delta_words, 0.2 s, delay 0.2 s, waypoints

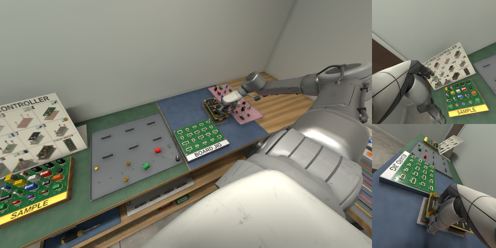R 244 579 596, 1 100 -1, -100 1 -8, 4, tips 17 36 122, 19 65 123, 7 47 72, -11 44 64. L -600 221 109, 0 100 0, 63 0 -77, 104, tips 9 10 133, 25 -112 135, 6 -113 135, -11 -113 131. Base. Head -39 48. Camera 639, 0 75 66, 100 0 0

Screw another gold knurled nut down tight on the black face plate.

R near 1 tipaway 1 cw 51 close 4t501508497i502491496m500500497r500501497 L left 1 tipaway 0 B500501500 E501500
